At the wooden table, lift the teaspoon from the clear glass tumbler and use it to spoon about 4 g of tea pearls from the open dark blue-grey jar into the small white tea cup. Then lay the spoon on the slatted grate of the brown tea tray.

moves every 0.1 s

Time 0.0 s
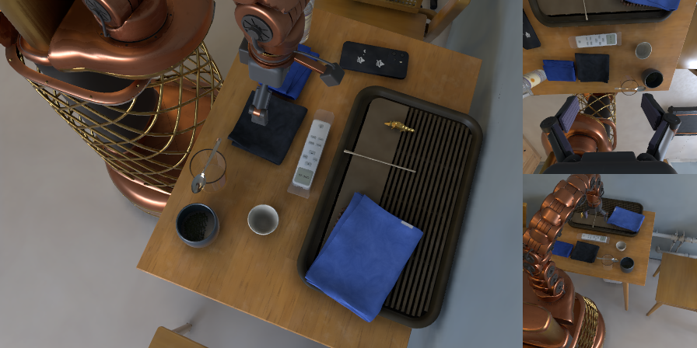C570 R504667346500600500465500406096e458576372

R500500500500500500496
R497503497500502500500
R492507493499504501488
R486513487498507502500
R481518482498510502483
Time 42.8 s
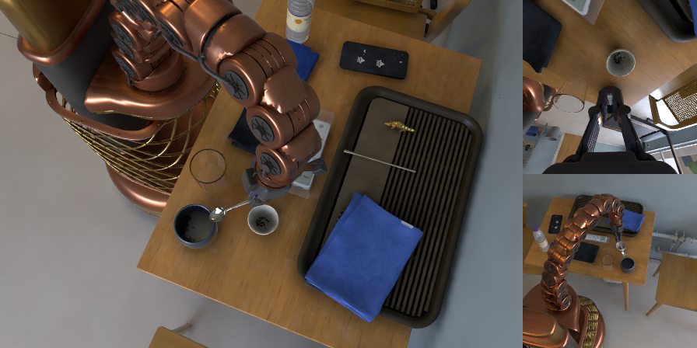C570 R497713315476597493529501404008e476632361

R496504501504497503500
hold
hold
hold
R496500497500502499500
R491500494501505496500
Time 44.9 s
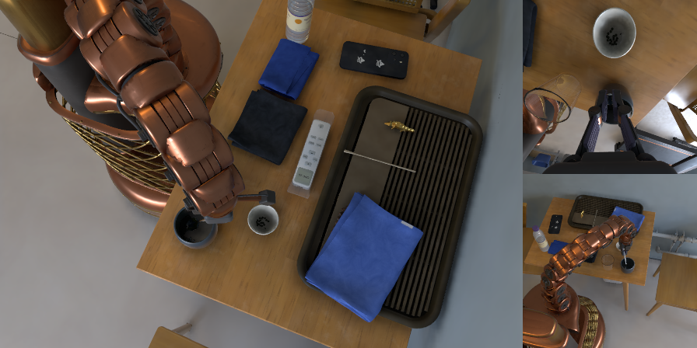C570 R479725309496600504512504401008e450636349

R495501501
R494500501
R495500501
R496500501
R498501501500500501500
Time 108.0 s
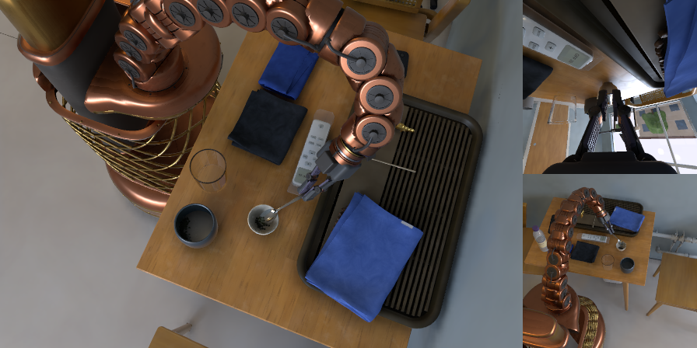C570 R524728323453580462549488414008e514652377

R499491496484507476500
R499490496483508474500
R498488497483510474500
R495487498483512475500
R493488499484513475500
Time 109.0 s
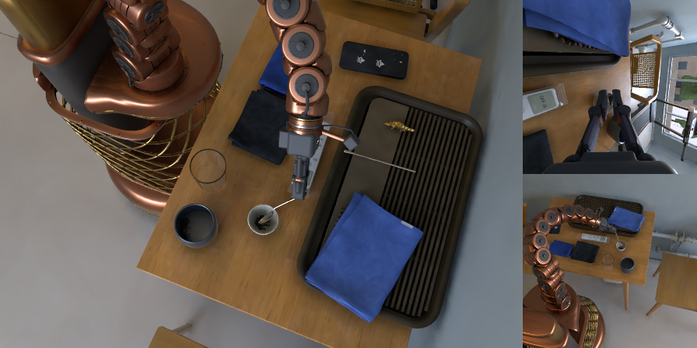C570 R519717320496567426467429438008e494643408

R495496499492511487500
R497497499495507493500
R500498499498503497500
R500499500500500499500
R499496500504498502500
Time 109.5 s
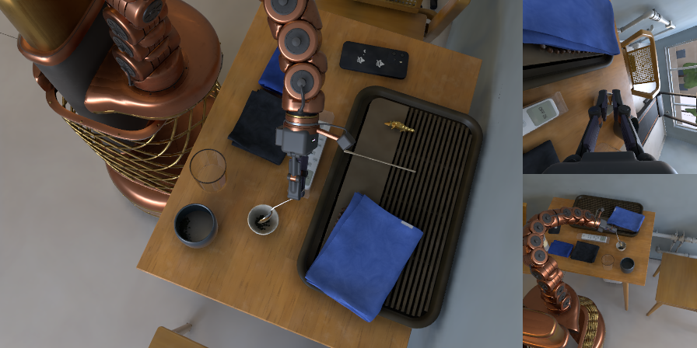C570 R518716319496563423455430445008e495647414

R499491498508495504500
R497483496513491508500e479468470
R493479495518489511500e474465462
R488484494521486512500e472469454
R483495494523485514500
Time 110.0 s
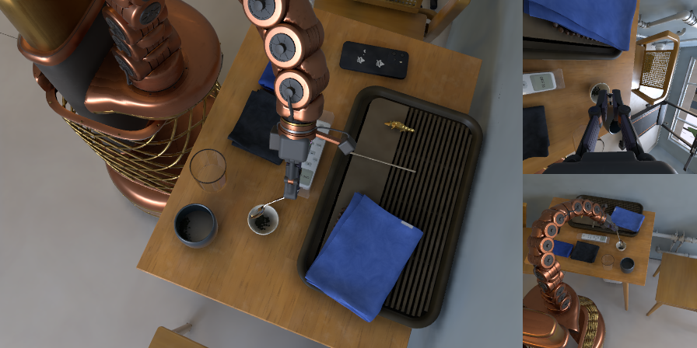C570 R514708317496583444480445419008e483632397

R480501495524484514500
R478504495525484515500
R478504494524484515500
R478506495523485515500
R478510498522486514500
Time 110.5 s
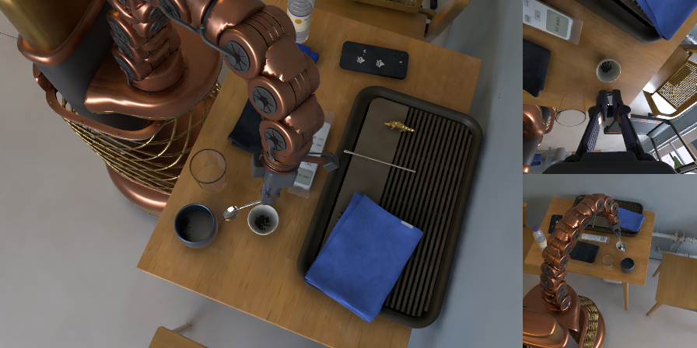C570 R503709315485596478514480403008e475629370

R481512498519488512500
R486511499513492509500
R492509500508495506500
R496504501504497503500
hold
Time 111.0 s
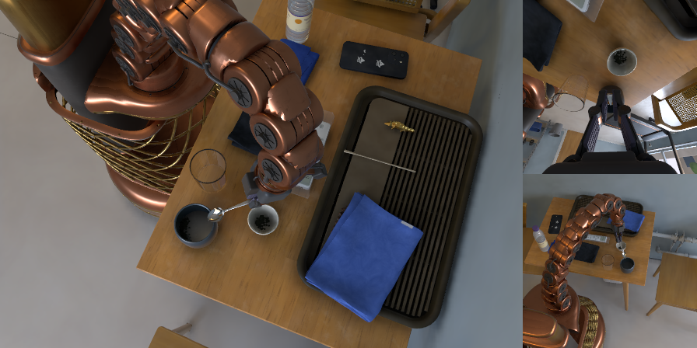C570 R497714314473596496528504404008e478634359

hold
R500500499500500501500
hold
hold
R495501498500502498500
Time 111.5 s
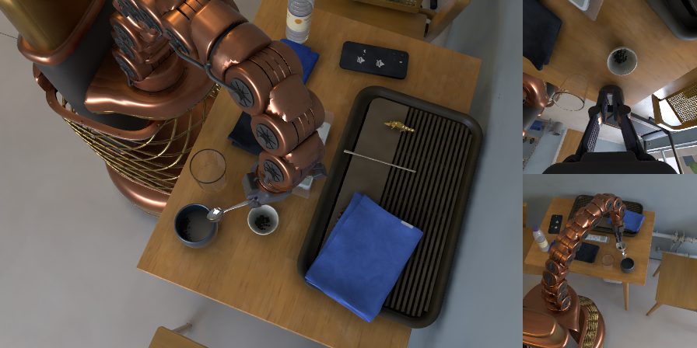C570 R497714314473596497528505404008e478634359

R489501495501505496500
R481501492501508493500
R476502491501510492500
R473504492502509490500
R475507494502507487500
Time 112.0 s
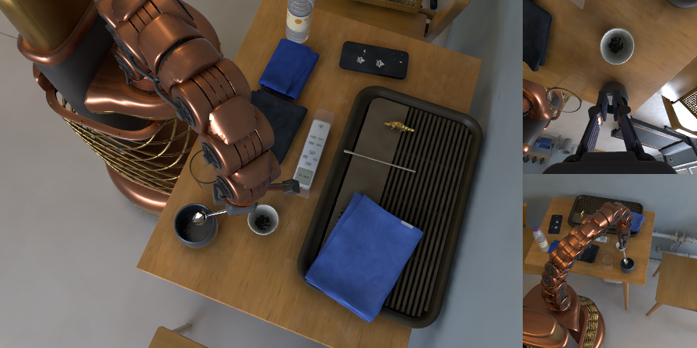C570 R485716310488599502514504401008e463633354

R480511496501504486500
R486513499501502487500
R493514500501500491500
R496513500500500495500
R498511498499500502500
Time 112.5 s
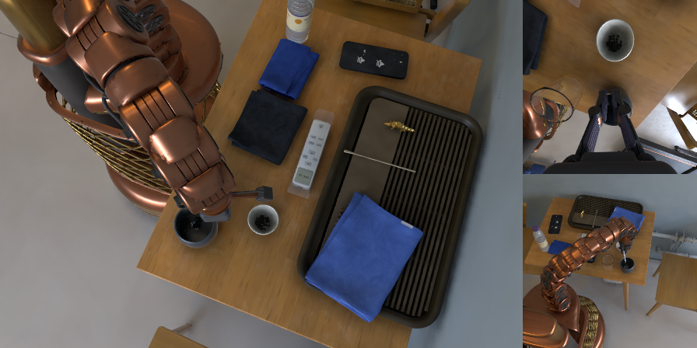C570 R480722309504600504512503401008e445636350

R498509499499500507500
R499507499500500508500
R498504499500500506500
R496503500
R494501501
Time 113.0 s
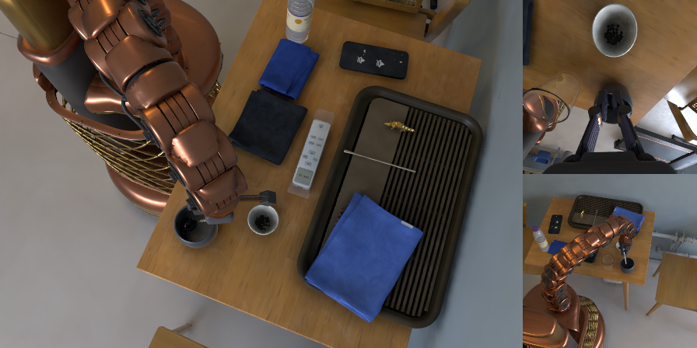C570 R478726309494600503512504401008e451637350

R494500501500500500500
R496500501
R497501501
R498501500500500501500
R501502500500500503500
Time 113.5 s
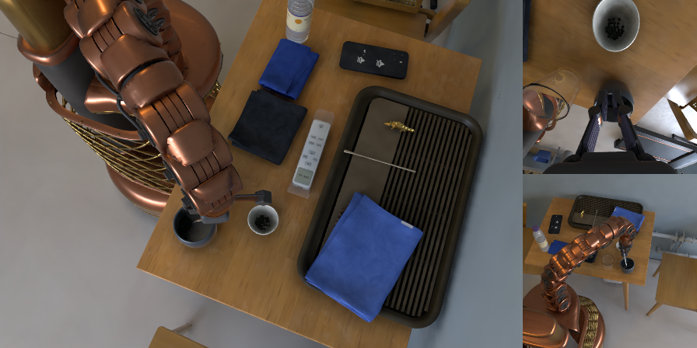C570 R476726309493600503512504401008e450636350

R504502501499500506500
R507503501499500511500
R509503501499500514500
R510503500499500516500
R509501500499500517500
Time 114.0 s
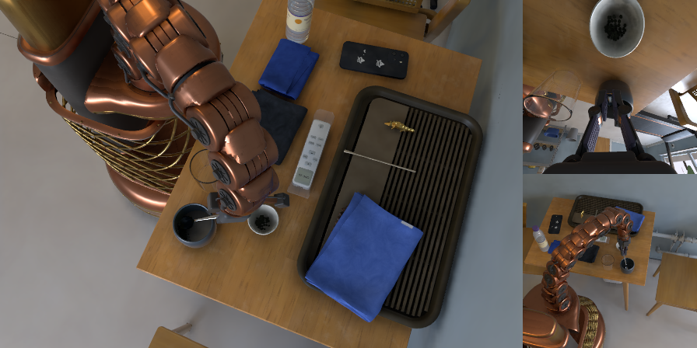C570 R480727309471596502511505401008e467638351

R510502500499500517500
R510505501499500517500
R511505500498500517500
R510504500498500517500
R510503500499500518500
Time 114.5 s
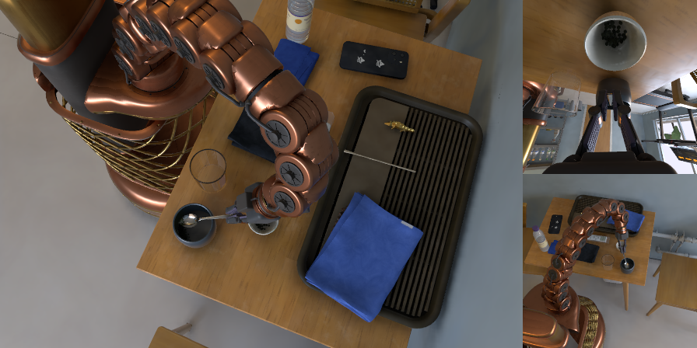C570 R486729310443582499509505401008e490648352

R510500499499499517500
R514500502499496514500
R518499507499493511500
R526499511499489506500
R532500515500485502500
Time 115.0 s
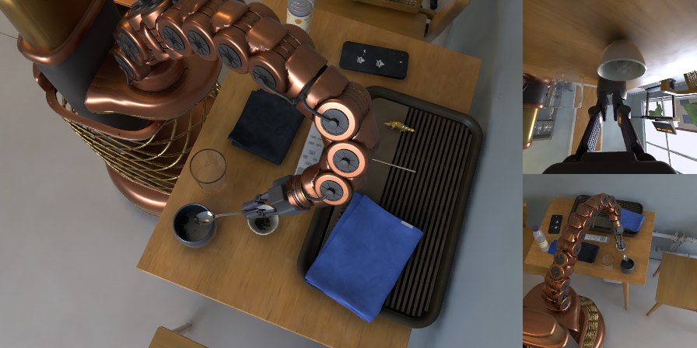C570 R497729313428569489521506402008e508657357

R534499517500483500500
R535500517500483500500
R535500518500484500500
R534501517501484499500
R532501512502488496500
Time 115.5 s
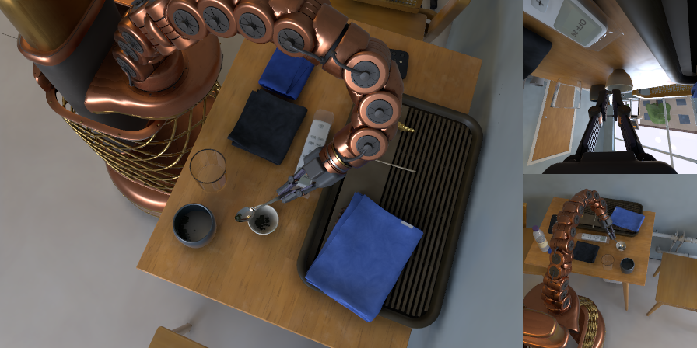C570 R514729322434569470547506412008e517657375

R529501506503493494500
R522501502503497494500
R514501500503499495500
R507501499502500497500
R503501500
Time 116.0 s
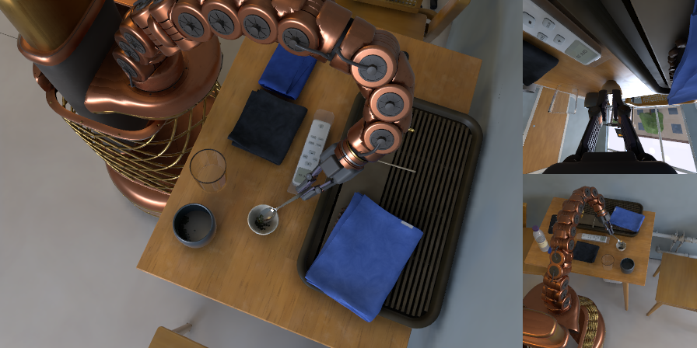C570 R524729323442576469553506416008e519657375

R501500500500500499500
hold
hold
hold
hold
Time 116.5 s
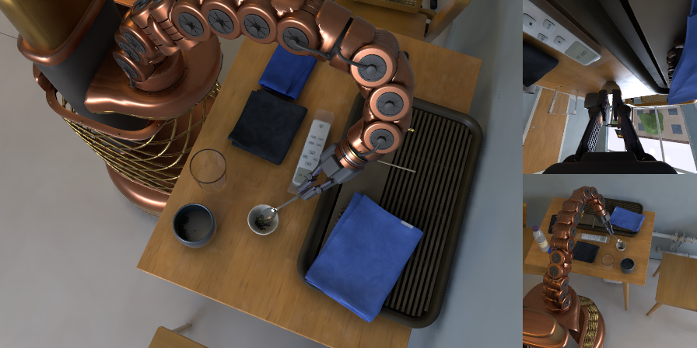C570 R524729323443576469553506416008e519657376

hold
R500499499498501496500
R500498499494503492500
R500495498490505486500
R501493497486505480500
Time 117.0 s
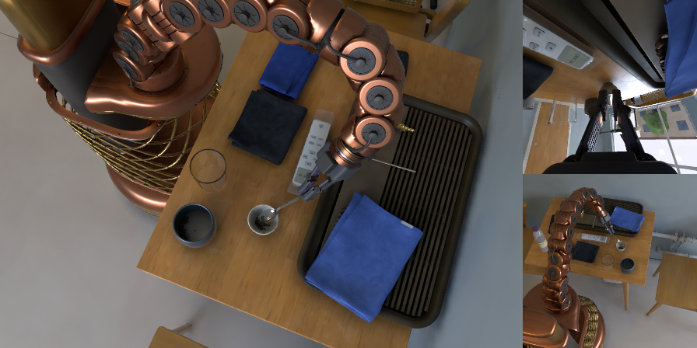C570 R524728323451580465550493414008e514652378

R499490496483506476500
R499489496482508474500
R498488497483510473500
R495487498484512474500
R494488499484513475500
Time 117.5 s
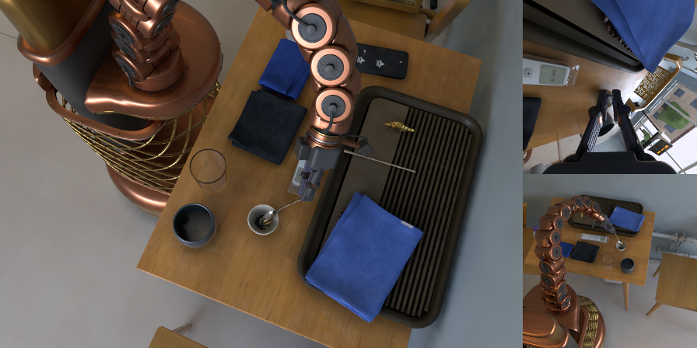C570 R523723321484580443517445418008e499641392

R493488499484514475500
R493488498484515476500
R492489498486517477500
R492491498488517479500
R493492498489515482500
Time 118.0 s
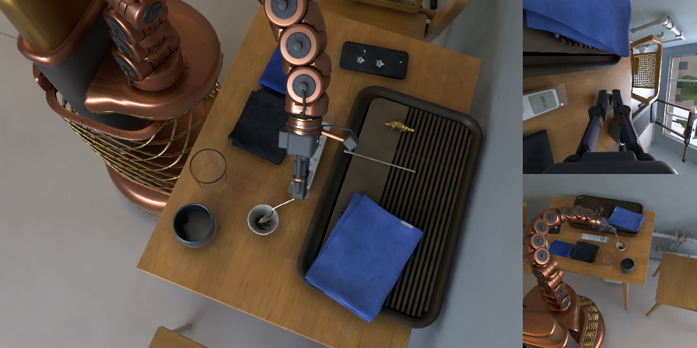C570 R519717320496567426467429438008e494645410

R495496499492511487500
R497497499495506492500
R499498500
R500498500
R499496499503498502500
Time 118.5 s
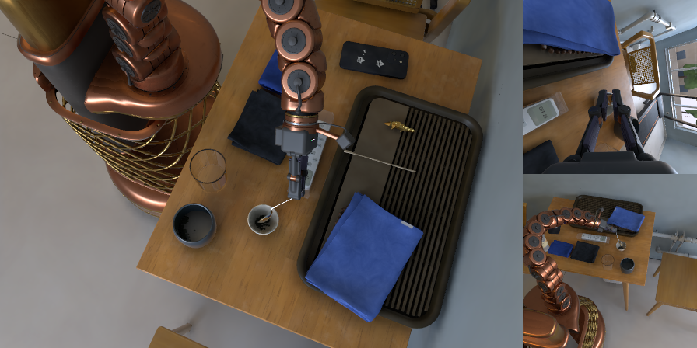C570 R518716319497563422455430445008e495649416

R498491498507496504500
R496483496513492508500e482468472
R494479495518488511500e475461460
R489485494522486512500e471463450
R482495495523485513500e472473446
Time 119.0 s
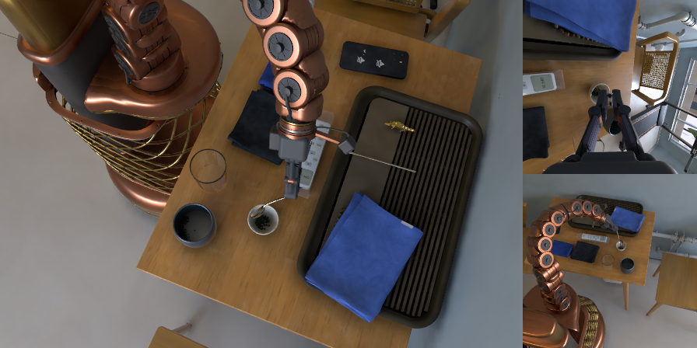C570 R515708318497580441476442422008e484632399

R479500495523485514500e475483445
R477504495524485515500e481492445
R477505494524485515500
R477506495524485515500
R478509497523486514500
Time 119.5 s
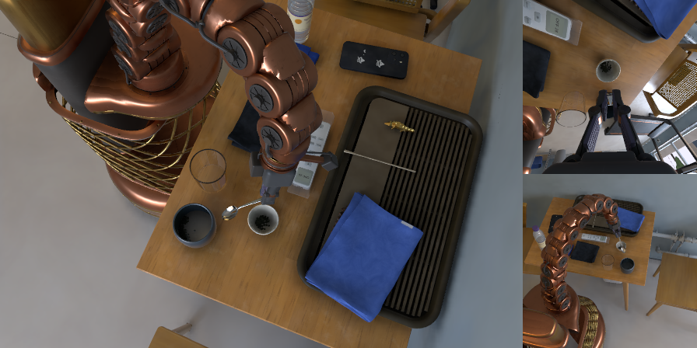C570 R503709315486596477512479403008e475628371

R480513498520487513500
R484512499514491509500
R491509500508495506500
R496504500504497503500
R498502500502498502500
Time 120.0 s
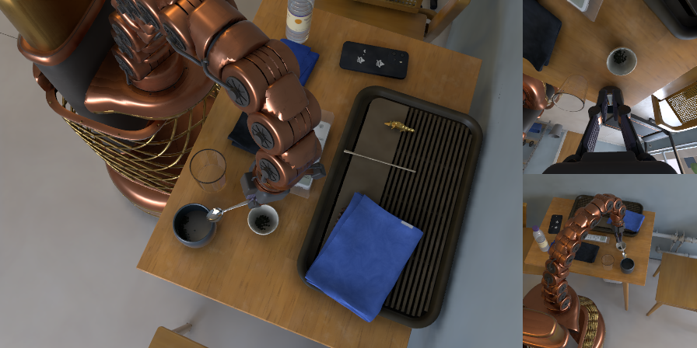C570 R496714314474597497528504404008e477633359

hold
hold
hold
R495500502501497499500
R490500504501494498500
R483500506502490496500
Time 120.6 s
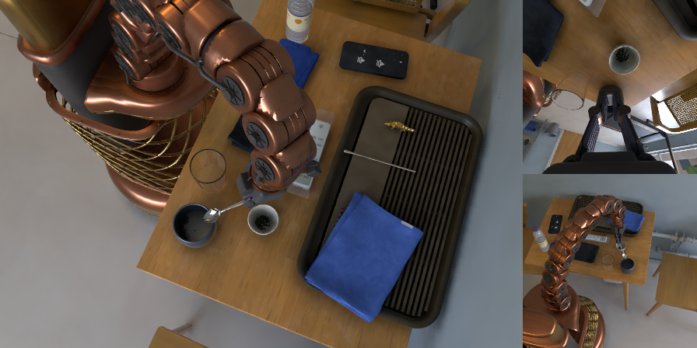C570 R494714315475597496533505406008e475633360

R479501507502487495500
R476500507502485495500
R475501509503484495500
R476501507504485493500
R477506505506488492500
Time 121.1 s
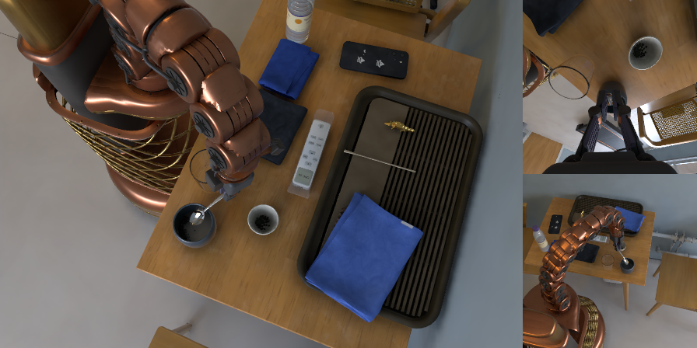C570 R483715319485599495555504417008e455629363

R481509499507493490500
R486514495508497489500
R492516495506500491500
R497515496503500495500
R500513496499500502500
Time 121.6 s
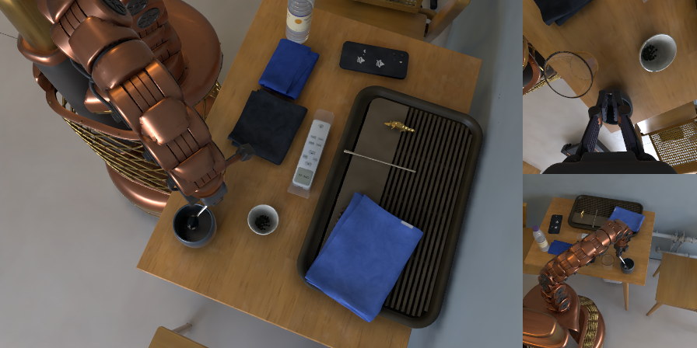C570 R475721318502600506563503422008e439634355

R501510495495500507500
R502507496495500507500
R501505497496500505500
R498503496
R496501496
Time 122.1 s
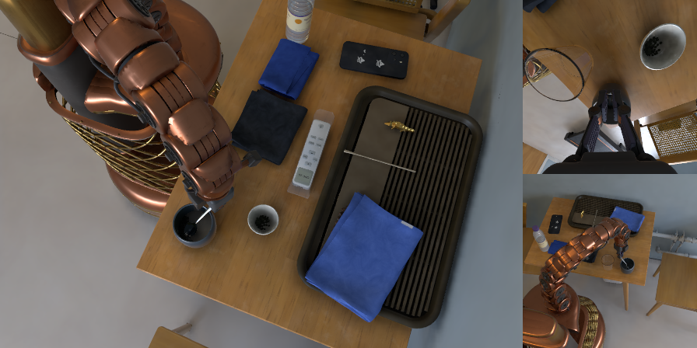C570 R475726315493600500563504422008e447634356

R495500496
R497500498
R498500498
hold
R501502500498500502500
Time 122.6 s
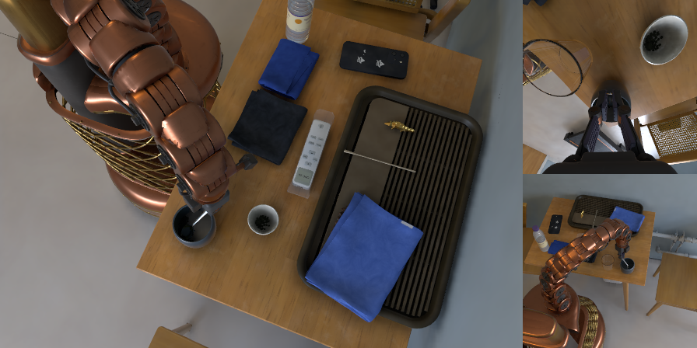C570 R474726314493600500563504422008e445634355

R503503502496500505500
R504503504494500509500
R506503505492500511500
R507502506491500512500
R507501506491500513500
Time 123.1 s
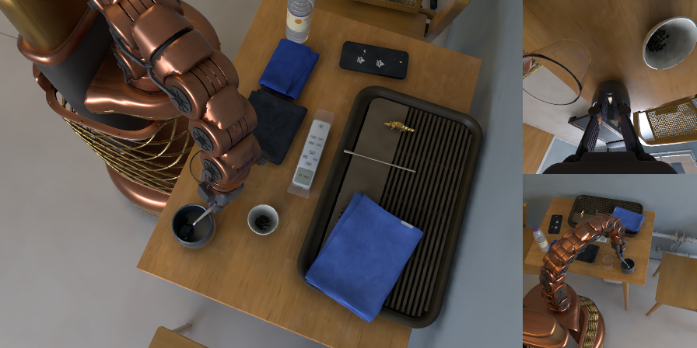C570 R476728316477597488562505422008e460633362

R508501506490500514500
R509503505490500514500
R509504505490500513500
R509504506490500513500
R509501507490500514500
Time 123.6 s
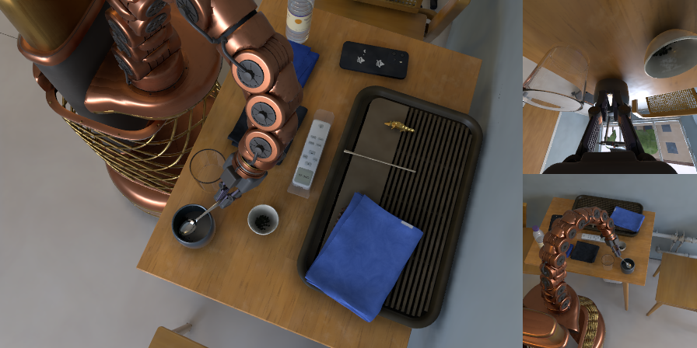C570 R480729319454584471561505421008e483638375

R509499506491500513500
R513498504492500511500
R519498503494501509500
R530499503497502506500
R539501502499503502500
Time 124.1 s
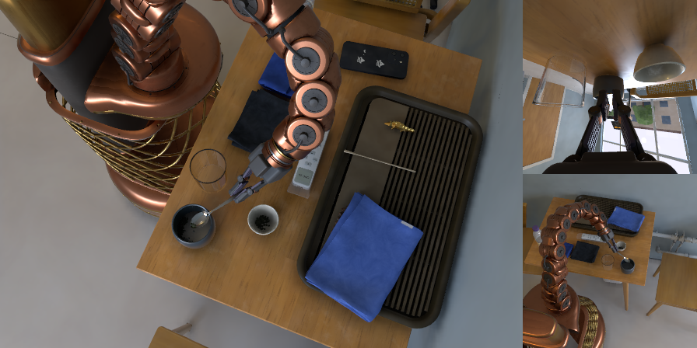C570 R490728322440570462558506419008e501647383

R543501501500503500500
R542502500500503500500
R542501501500503500500
R541502501500503499500
R537501501502502496500
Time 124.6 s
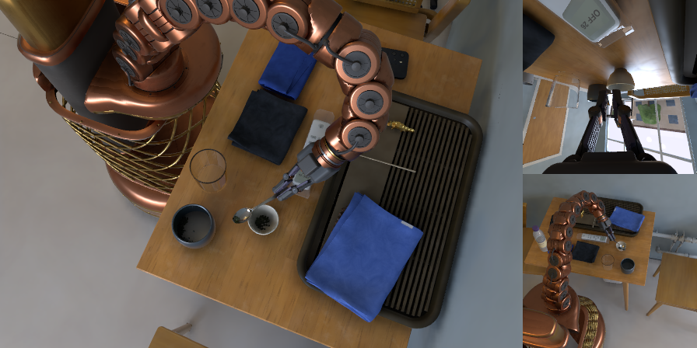C570 R513728323437570465553506416008e515655379

R530502501504501494500
R520501501503501494500
R513502499502500495500
R506502499502500497500
R503501500
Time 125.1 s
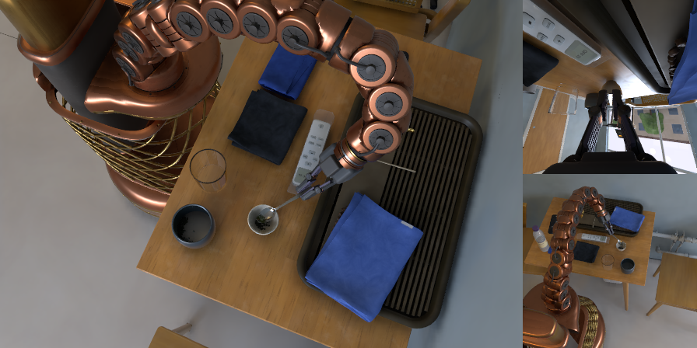C570 R524729323443576469553506415008e518657375

R501500500
hold
hold
hold
hold
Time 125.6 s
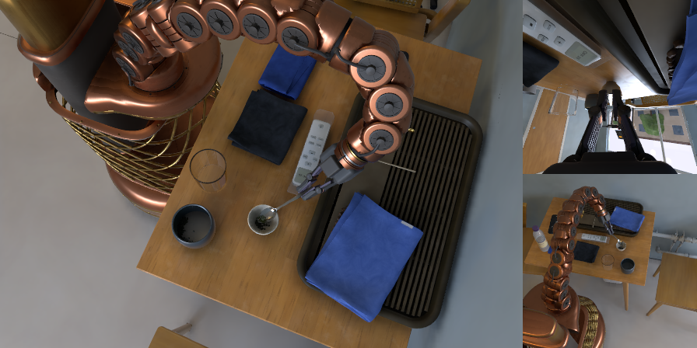C570 R524729323443577470553506415008e518657375

R500499499498501496500
R500497498494502491500
R500495498490504485500
R501492497486506480500
R500490497483507476500
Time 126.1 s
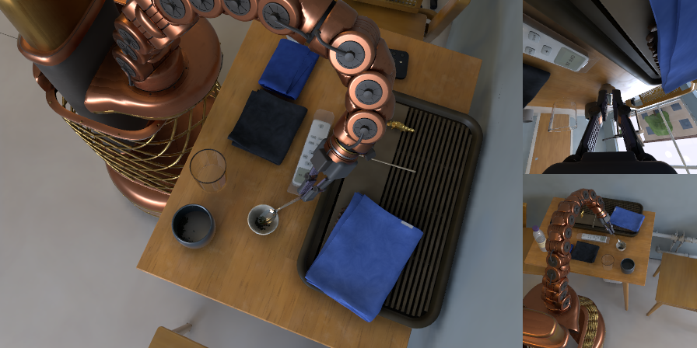C570 R524727322461583460545479413008e511649380

R500490496482507474500
R497488497483510474500
R494487498483512475500
R494487499483513475500
R493488499484514475500
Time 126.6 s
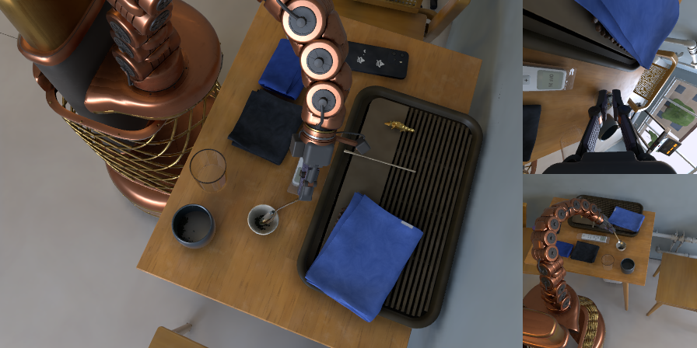C570 R522721321489578438507439421008e497642397

R492488498485516476500
R492490498486517477500
R492491498487516479500
R494492498489514482500
R495495499492511487500
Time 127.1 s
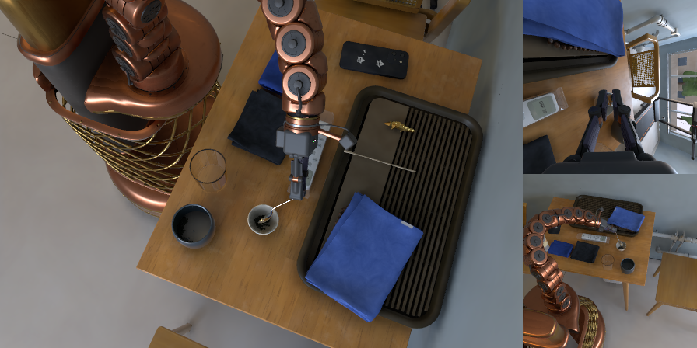C570 R518717319498564424461429441008e495647414

R497497500495507492500
R499498500
hold
R499496499503498502500
R498491498507495504500e489480485
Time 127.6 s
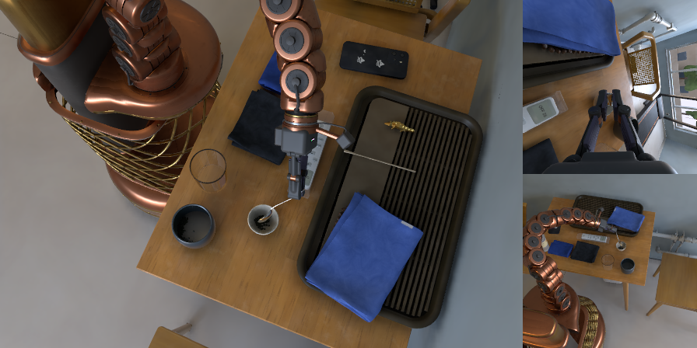C570 R517715319498565424457430442008e495648416

R496483496514492508500e481467472
R494479495519488511500e475459459
R487485494522486512500e470460449
R481495494523485514500
R478501494524484515500
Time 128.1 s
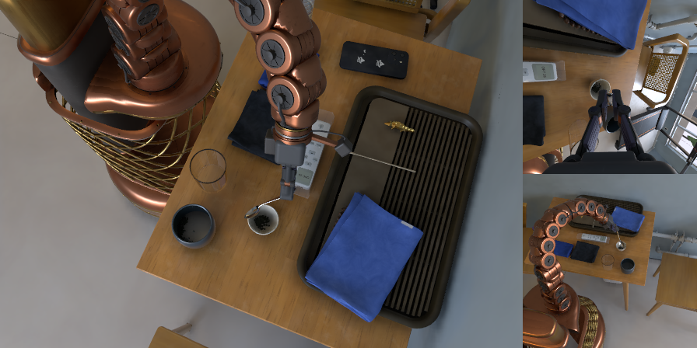C570 R511708317496587451488451414008e482630394

R476504495524484515500
R476505495525485514500
R476506496524485515500
R476509496522486514500
R479513498519488512500
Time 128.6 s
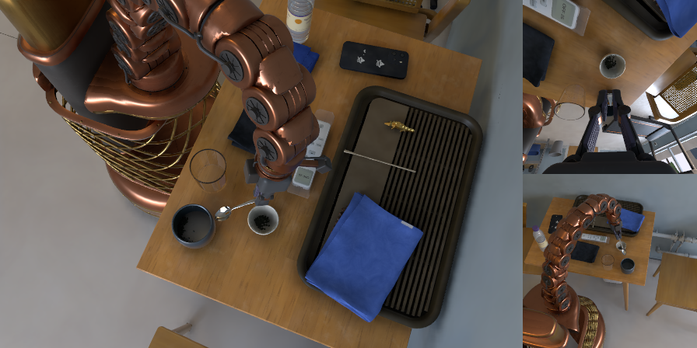C570 R499711315481597488521492403008e475629367

R485512500514492509500
R492508500508495506500
R496504500504497503500
R498502500
hold
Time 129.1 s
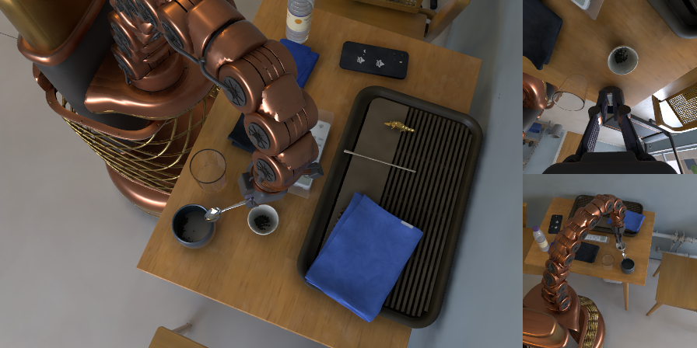C570 R495714314475597497528504404008e477633360

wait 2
R493501497501502498500
R486502494501505496500
R478502489501509493500
R473503487501511491500
R472508489501510488500
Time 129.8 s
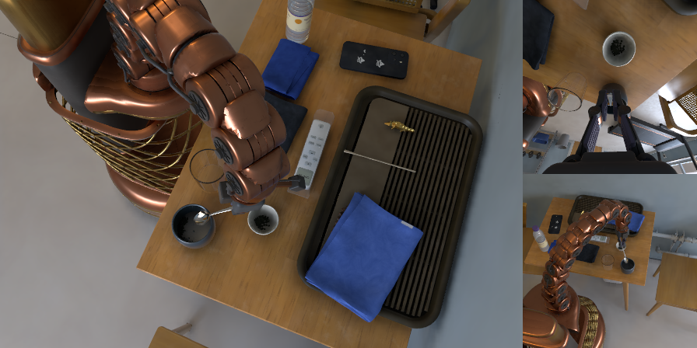C570 R488715311482598501519504402008e466632355

R476512493501506486500
R483515496501502487500
R490516499501501490500
R496514498500500496500
R498512498500500503500
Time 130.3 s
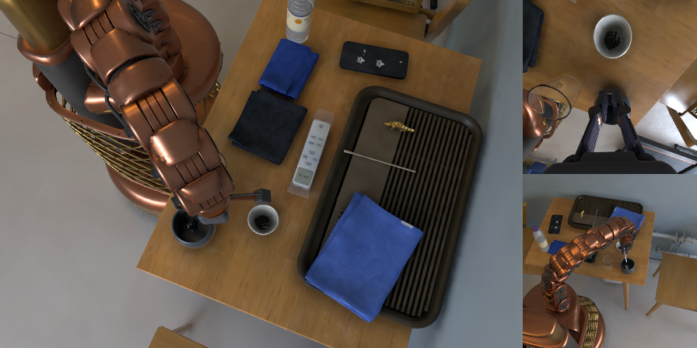C570 R479723308503600504512503401008e448634350

R499509498500500506500
R498505498499500506500
R496503499
R494502500
R494501499
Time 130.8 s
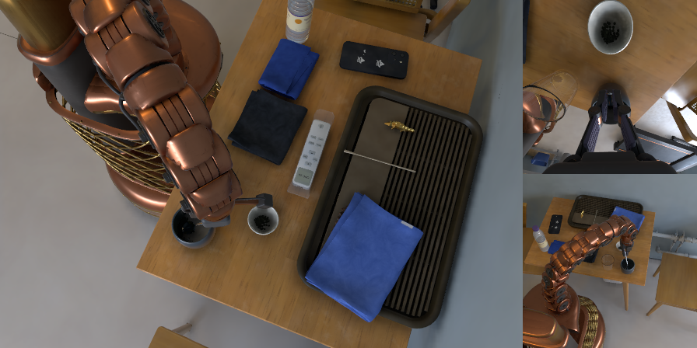C570 R477726307496600503512503401008e452635350

R496501499
R497501500
R498501501500500501500
R501502500500500503500
R504503500500500506500
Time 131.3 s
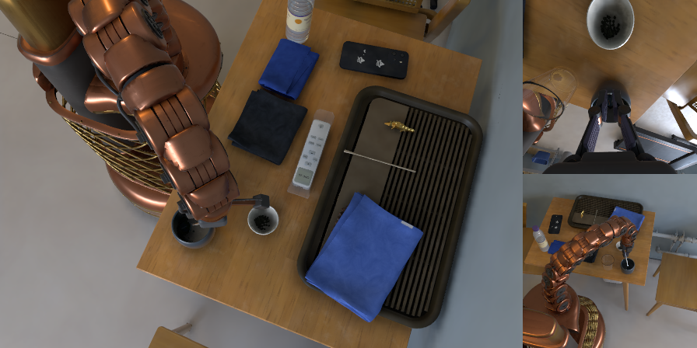C570 R476726307494600503512504401008e452636350

R507503500499500511500
R508503501499500514500
R510503500499500516500
R510501500498500516500
R510502501498500517500
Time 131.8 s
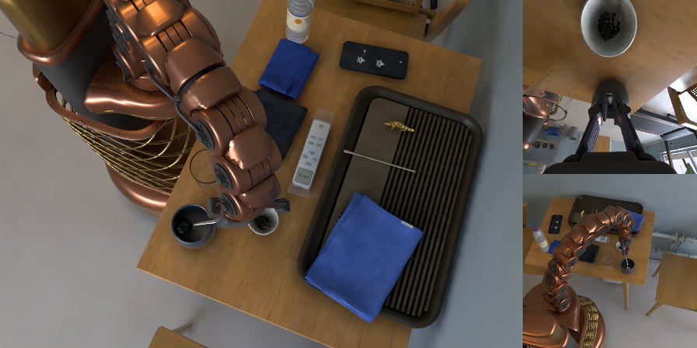C570 R480727307469595501511505401008e472639350

R510504501499500517500
R510504501499500517500
R510504500499500517500
R510502501499500517500
R511499500499499516500
